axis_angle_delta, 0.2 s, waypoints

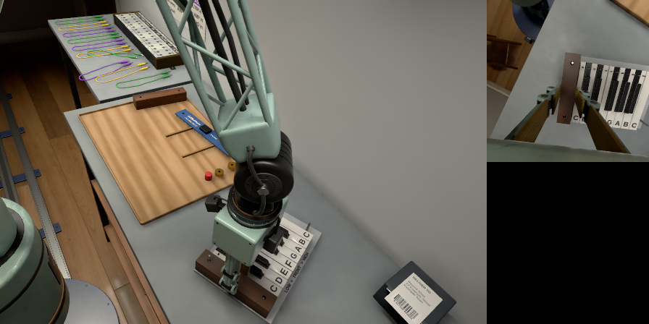R 425 -399 69, 0 0 -100, 96 26 0, 38. Base. Camera 142 -604 732, 55 48 -69, 74 -66 13

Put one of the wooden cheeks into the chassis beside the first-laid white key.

position: 0.0 0.0 0.0; gripper: 5.3
base: 0.0 0.0 0.0
